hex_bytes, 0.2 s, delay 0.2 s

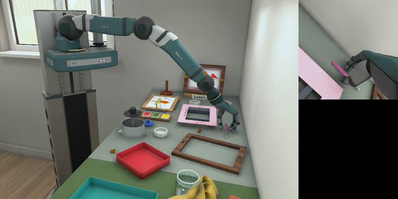R 360 488 994, -1 100 -1, 98 1 -19, 24, tips 15 27 125, 24 66 125, 6 66 125. Base. Camera 507, 0 34 94, 100 0 0

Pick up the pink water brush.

801803808800800800ED980182C8018017CE8018007CD801800800800
